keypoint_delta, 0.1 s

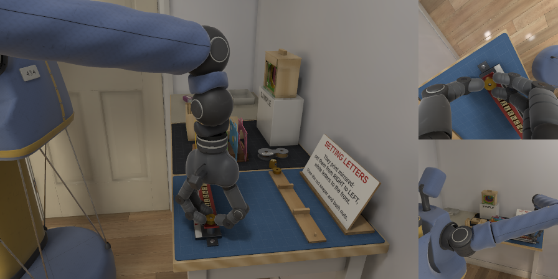R 8 444 551, 1 100 0, -88 1 47, 13, tips 0 -19 158, 15 17 159, -15 17 159. Base. Camera 481, 0 41 91, 100 0 0

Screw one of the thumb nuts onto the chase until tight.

R499501499483500500517500500t500514492i500488494m500488494 B500500500
